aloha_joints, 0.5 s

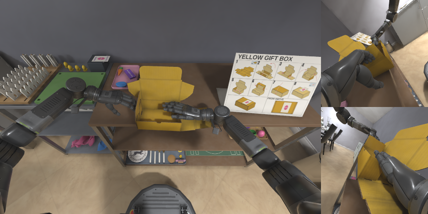R joints 29 33 -38 78 120 -56 -78, 455 -74 827, 1 66 -75, 26 72 64, 30, tips 56 104 75, 27 143 97, 4 153 102, -17 144 98, -40 122 86. L joints 48 48 -50 84 122 -69 -77, 457 169 906, 0 -43 -90, 1 90 -43, 80, tips 15 1 124, 21 -94 125, 4 -94 125, -13 -96 122, -28 -96 107. Torso joints 310. Base. Head 0 49. Camera 81 2 1396, 64 0 -77, 1 -100 0
[0.833, 0.842, -0.865, 1.459, 2.126, -1.208, -1.343, 0.83, 0.015, 0.001, 0.124, 0.021, -0.094, 0.125, 0.004, -0.094, 0.125, -0.013, -0.096, 0.122, -0.028, -0.096, 0.107, 0.500, 0.570, -0.660, 1.368, 2.098, -0.985, -1.364, 0.31, 0.056, 0.104, 0.075, 0.027, 0.143, 0.097, 0.004, 0.153, 0.102, -0.017, 0.144, 0.098, -0.040, 0.122, 0.086, 0.310, 0.000, 0.000, 0.000, 0.006, 0.854]

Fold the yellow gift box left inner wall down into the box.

[0.797, 0.801, -0.842, 1.460, 2.158, -1.175, -1.361, 0.63, 0.015, -0.009, 0.124, 0.021, -0.081, 0.125, 0.004, -0.083, 0.125, -0.013, -0.086, 0.122, -0.028, -0.087, 0.109, 0.484, 0.572, -0.677, 1.372, 2.092, -0.971, -1.310, 0.32, 0.057, 0.103, 0.075, 0.027, 0.143, 0.097, 0.004, 0.153, 0.102, -0.017, 0.144, 0.098, -0.041, 0.117, 0.091, 0.309, 0.000, 0.000, 0.000, 0.004, 0.852]
